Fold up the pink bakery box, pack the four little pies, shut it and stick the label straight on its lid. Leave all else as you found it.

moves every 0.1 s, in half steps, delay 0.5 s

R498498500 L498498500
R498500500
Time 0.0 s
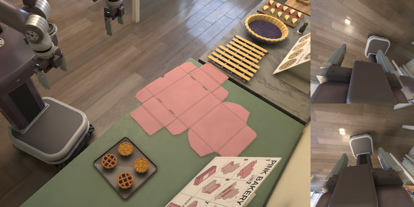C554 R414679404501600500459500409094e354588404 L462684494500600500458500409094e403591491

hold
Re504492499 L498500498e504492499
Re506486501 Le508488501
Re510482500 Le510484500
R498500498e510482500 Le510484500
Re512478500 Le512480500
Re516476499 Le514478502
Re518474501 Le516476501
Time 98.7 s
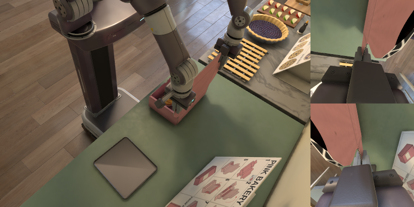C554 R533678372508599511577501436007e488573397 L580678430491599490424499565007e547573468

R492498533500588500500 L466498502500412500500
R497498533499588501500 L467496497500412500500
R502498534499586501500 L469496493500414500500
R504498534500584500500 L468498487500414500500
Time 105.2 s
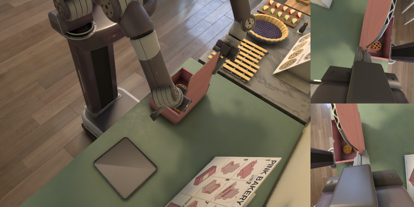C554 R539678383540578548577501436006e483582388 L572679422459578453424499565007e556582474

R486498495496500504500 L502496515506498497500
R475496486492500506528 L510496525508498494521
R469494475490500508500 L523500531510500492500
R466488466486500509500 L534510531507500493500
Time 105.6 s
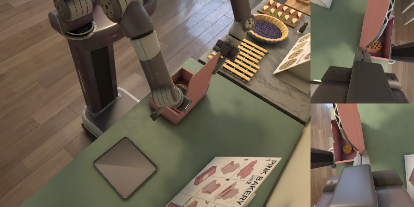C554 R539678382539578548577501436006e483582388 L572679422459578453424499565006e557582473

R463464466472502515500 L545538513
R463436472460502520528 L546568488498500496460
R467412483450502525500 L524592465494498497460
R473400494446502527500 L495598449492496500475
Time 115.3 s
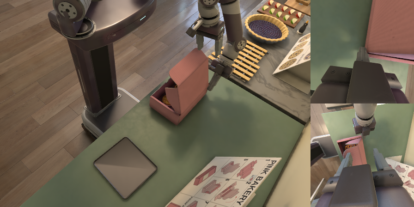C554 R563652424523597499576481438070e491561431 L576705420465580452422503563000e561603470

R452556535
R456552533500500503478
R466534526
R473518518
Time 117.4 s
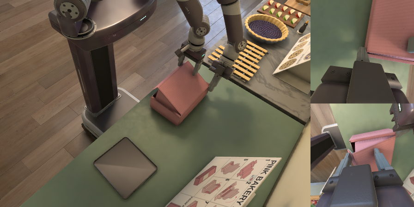C554 R549689435498600501577502436071e503580435 L576705420465580452422503563000e562604469

R486532509500500500508
R486524509
R486522509500500500507
R488522508
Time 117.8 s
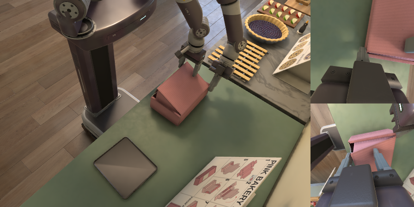C554 R549690435499600501577501436067e504581435 L576705420465580452422504562000e562604469

R489522506501500501504
R490520505
R493520502
hold
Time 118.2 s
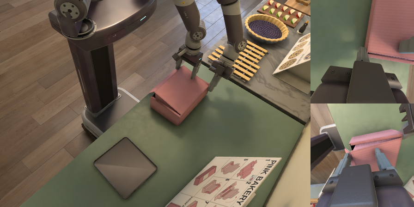C554 R547695437499600501577501436083e505583436 L576705420464580452422503563000e562604469

R492514500503500503500 L501496501501498501500
R490492493503498497500 L510480507506488503500
R484466482502494491500 L523462513511474502500
R471438460500490479500 L538440527520456502500
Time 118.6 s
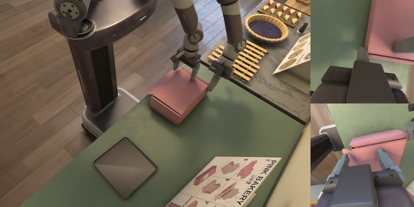C554 R547699437501600500577500436087e506585437 L576705420465580452422503563000e562604469

R452426440497488468500 L549428542530440503500
R431440421491486462500 L555434564534432504500
R418460409484486464500 L560450579534432504534
R412472404479488464500 L565460589533430506500
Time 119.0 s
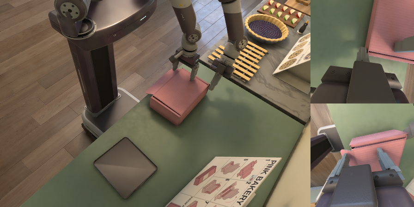C554 R546696436505600500578496438087e503581436 L579702421468582452416499555000e561599471

R410474399473492467500 L567464593533430506500
R410474399466498472500 L564464593534432504500
R409474398465502476500 L562462595536430503500
R410476399471500476500 L561464593534430504500
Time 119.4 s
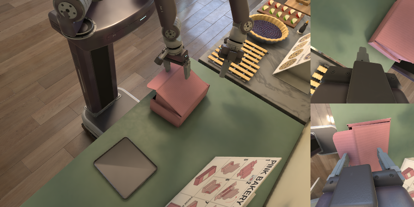C554 R532684420531595495579472446087e487566428 L591689434486591461401490510006e559583477

R412476401479494473500 L559466589533434506500
R416480405487488469500 L547474570527448503500
R419484408493484469460 L532482548520464502500
R416486408493484466460 L517490526513480501500
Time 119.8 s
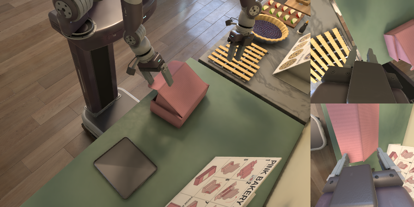C554 R516679402549585480573447457087e476563420 L603682451497597477407489464034e560577482

R410488402491484465461 L506494511
R406492401490484464500
R406494401488486465500
R408494402488486465500
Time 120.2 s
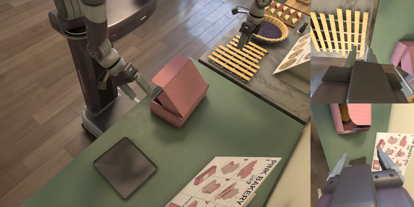C554 R496674379569568474561427471073e454566397 L615675469500600498434498425034e562576487

R411494402488486465500 L499500501
R410494402488486462500
R412494404488484459500
R427496420491476459500
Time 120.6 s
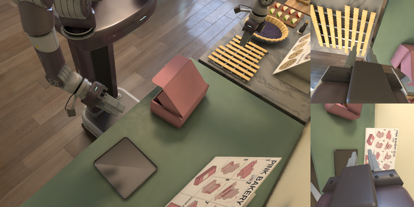C554 R476672358587546480543411483034e427578380 L616675470500600500436500423034e563577487

R449496440494468465500
R474496469496476478500
hold
hold
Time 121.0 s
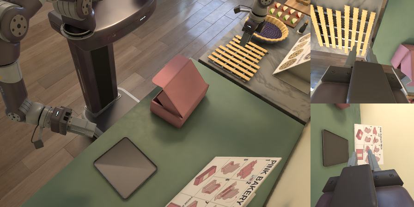C554 R457671338598519488518402495034e410598371 L616675470500600500436500423034e563577487

hold
hold
hold
hold
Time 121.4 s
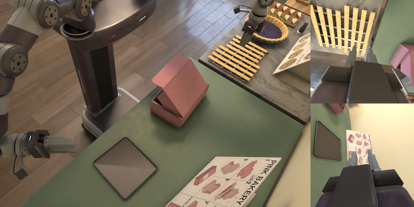C554 R449671329600501505502400499034e407616366 L616675470500600500436501423034e563577487

R503498503
R503498503
hold
hold
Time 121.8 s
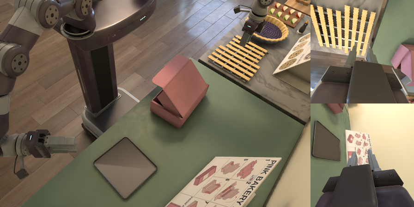C554 R449670330600501504501400499034e407616366 L616675470500600500436500423034e563577487

R515496516501520517500
R534494534502538537523
R557490562507532549500
R573490583512518555500
R583492590515512554500
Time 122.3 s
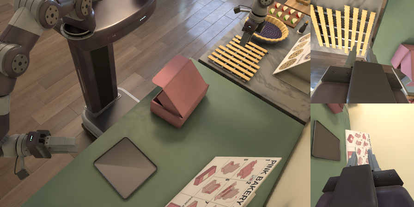C554 R450671329600501504501400499034e408616366 L616675470500600500436500423034e563577487

R585494591516512550500
R585494591516512547500
R584492592515512549500
R582492594514514550500
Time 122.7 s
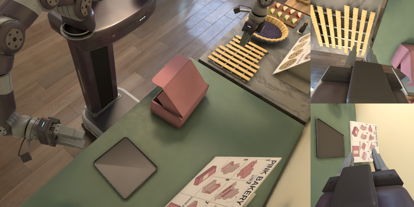C554 R459670338595527484527404493057e415588374 L616675470500600500436500423034e563577487

R582492594512518549500 L497498500
R582492591509520549500 L488504489496508499500
R582492588508520551500 L478508474490520499466
R581492587509516546500 L464516454483534498500
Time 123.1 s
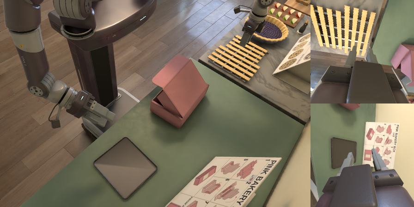C554 R477669356577561480557421478057e437565390 L616675470500600500436500423034e563577487

R579490583512514541500 L453522438477544495500
R570494569516512533500 L455520437478544494500
R559500560520508526500e589492500 L459518444480540495500
R555506558522506523500e561512507 L462518449481536497500
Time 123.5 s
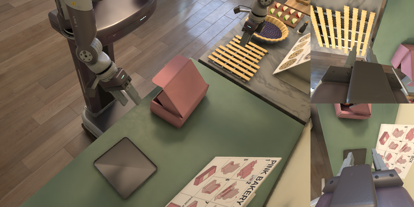C554 R496668375546586477577449463057e455554413 L615676468501600498433499426034e562576486

R563500573521506522500e557522517 L453520441479542497500
R572494582517508523500e563530525 L444522430474552496500
R576496591511506518500e560532535 L441528422470558494500
R577500594e550530543 L441530419469558496500
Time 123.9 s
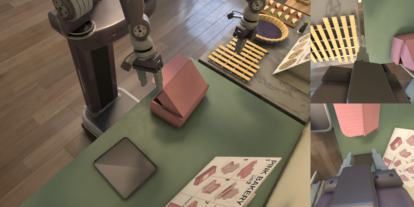C554 R511665391518597482583476450057e474549417 L606680456501599484414492450000e559575483

R572500593e542526546 L442534421469558496500
R568502592e538528545 L443540426470558494500
R556518575e540534539 L447552436470556494500
R541540553e540542528 L451562444471556496500
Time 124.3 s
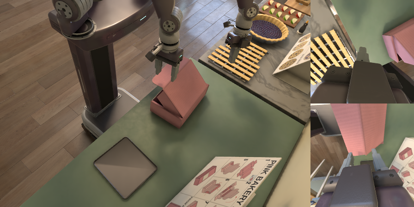C554 R523665404502600494583495445057e483552421 L598685445496596471403490478000e559577480

R524548527506502497500e533538511 L464556459476544497500
R513544509508502497500 L472542472483532498500
R506526500508500497500 L482520484489518498500
R500510497
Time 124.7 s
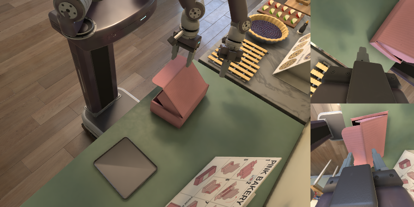C554 R540665427498600496583500444057e494560434 L584694427482587454404494527000e559591473

L496500502
hold
hold
hold
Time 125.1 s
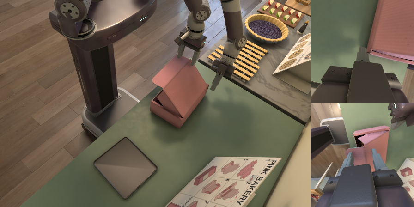C554 R545674433498600499582501443057e499565435 L578704419470581449415501553000e561602470

hold
R494500497 L497496497
hold
R496498499
